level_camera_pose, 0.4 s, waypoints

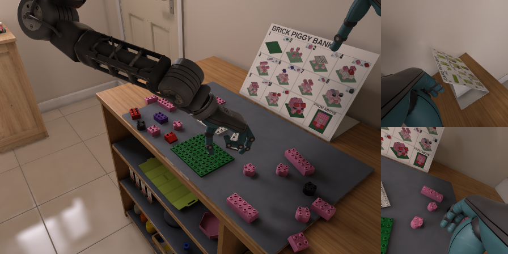R 81 464 564, 0 100 0, 99 0 14, 58, tips 15 10 124, 24 83 125, 6 83 125, -10 40 66. L 313 207 515, 0 100 0, -60 0 80, 96, tips 15 12 123, 21 -106 124, 4 -106 125, -13 -107 122. Base. Camera 614, -1 58 82, 100 1 0
R520616391500600500599500514058t500500500i500500500m500500500r500500500 L578552379500600500440500580096t500500500i500500500m500500500r500500500 B500500500

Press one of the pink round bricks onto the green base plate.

R541636408500600501588499548058
